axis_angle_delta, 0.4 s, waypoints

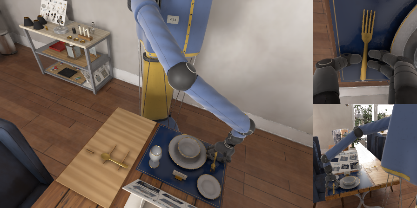R 720 199 767, -5 -7 -100, -55 -83 9, 15, tips 0 -20 158, 15 18 161, -15 18 160. Camera 1159 -369 1758, -68 20 -70, 18 98 10

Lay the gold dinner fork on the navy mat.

position: 0.0 0.0 2.9; rotation: -0.07 -0.27 -0.96 0.8; gripper: 1.6; thumb: 0.0 0.0 0.1; index: 0.0 0.0 -0.1; middle: 0.0 -0.1 0.0
